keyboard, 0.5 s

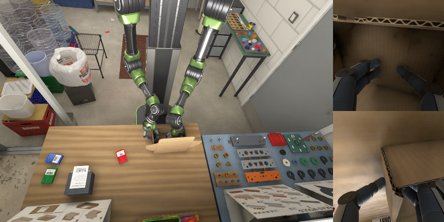R 29 1023 455, 24 89 -39, 97 -17 19, 6, tips 0 -12 141, 12 12 144, -12 12 145. L 162 1027 452, -20 97 -17, 97 22 11, 30, tips 0 24 145, 12 -23 147, -12 -23 147. Base. Camera 1853, 10 82 56, 99 -12 0

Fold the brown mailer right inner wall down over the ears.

R> a1 r3 i1 l10 x6 thumb 0 1 1 index 0 -1 0 middle 0 -1 -1 L> z17
